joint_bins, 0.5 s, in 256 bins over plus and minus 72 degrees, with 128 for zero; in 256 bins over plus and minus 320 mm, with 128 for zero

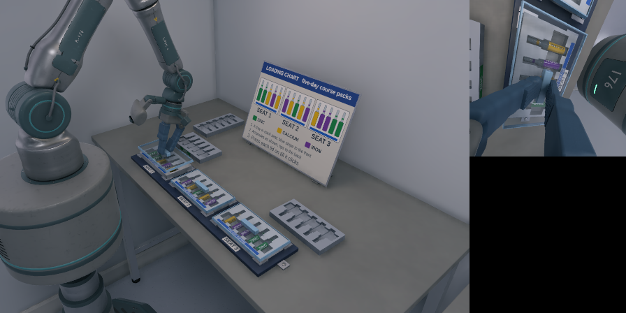R joints 3 34 126 3 39 -88, 379 -13 67, -33 5 -94, -93 13 33, 12. Torso joints 252. Base. Camera -257 -972 718, 61 60 -52, 69 -72 -1

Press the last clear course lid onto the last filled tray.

127 132 127 127 126 130 22 128 128 128 128
